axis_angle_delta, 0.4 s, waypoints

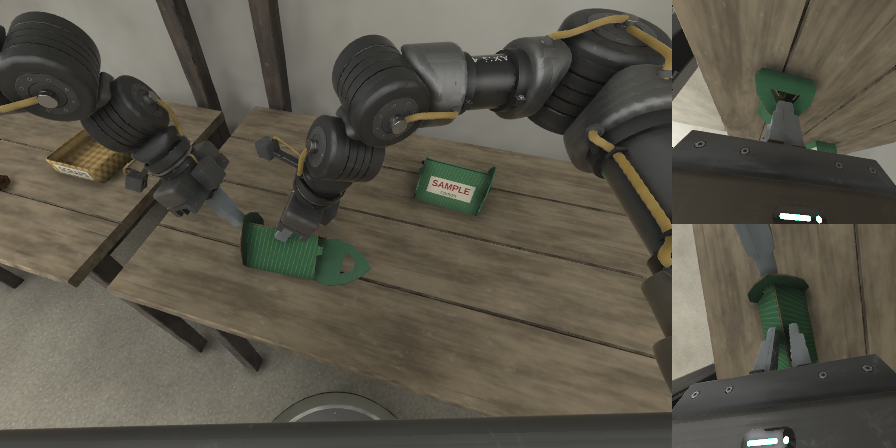R 430 78 78, 11 46 -88, 97 -24 0, 16. L 448 161 87, -11 -46 -88, 97 -23 0, 0. Base. Head -1 53. Camera 124 -1 495, 60 -1 -80, -2 -100 0

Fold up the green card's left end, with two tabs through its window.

right position: 0.0 0.2 -0.2; rotation: 1.00 0.01 -0.03 0.5; gripper: 2.6
left position: 0.0 -0.3 0.0; rotation: -0.91 0.10 -0.40 0.4; gripper: 0.1
base: 0.0 0.0 0.0
